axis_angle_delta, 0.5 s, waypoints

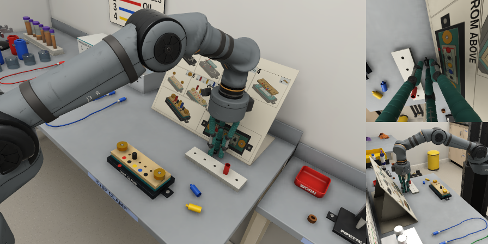R 255 -599 16, 0 1 -100, 82 -58 0, 21. Base. Camera -195 -233 502, 72 -39 -57, -40 -91 10

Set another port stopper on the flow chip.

position: -0.4 0.1 -0.1; rotation: -0.97 -0.15 0.19 0.2; gripper: 1.2
